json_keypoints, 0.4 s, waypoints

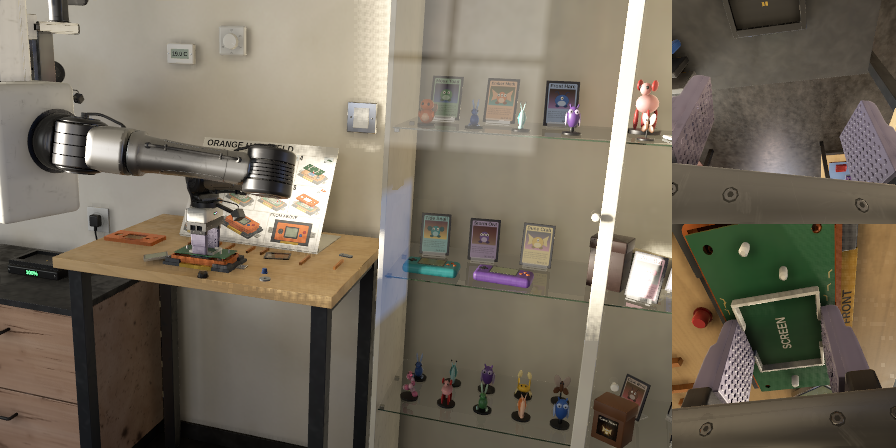R 374 -231 44, 0 0 -100, -95 -31 0, 50. L 412 443 262, 0 0 -100, 0 -100 0, 94. Base. Camera -774 -1432 527, 79 56 -25, 58 -81 3
{"right": {"points": [374.3, -231.3, 164.1, 407.6, -220.6, 44.1, 340.6, -242.4, 44.2]}, "left": {"points": [412.4, 443.1, 382.1, 412.5, 386.1, 262.1, 412.4, 500.1, 262.1]}, "base": [0.0, 0.0, 0.000]}

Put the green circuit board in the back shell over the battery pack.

{"right": {"points": [374.5, -231.5, 156.4, 406.1, -221.4, 36.3, 342.5, -242.0, 36.4]}, "base": [-0.1, 0.1, 0.000]}
